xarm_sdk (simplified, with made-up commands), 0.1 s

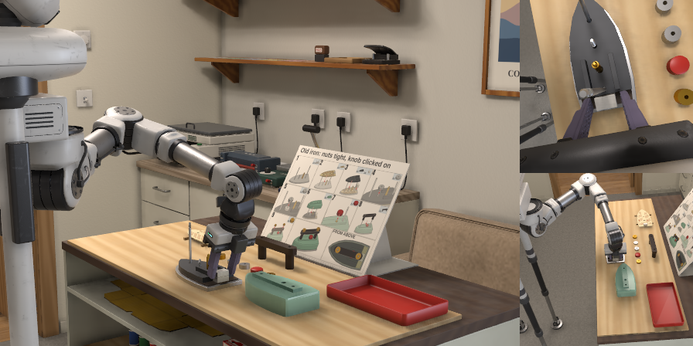R 628 -16 48, -1 37 -93, 100 0 0, 44. Base. Camera -355 -1483 580, 59 79 -17, 80 -60 0
arm.set_servo_cartesian([628.1, -15.6, 48.3, -179.7, -22.0, 90.1])
arm.set_gripper_position(338)
base.move(0.0, 0.0, 0.0)

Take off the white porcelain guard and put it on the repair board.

arm.set_servo_cartesian([628.2, -15.5, 48.5, -179.8, -21.9, 90.1])
arm.set_gripper_position(176)
base.move(0.0, -0.1, 0.0)
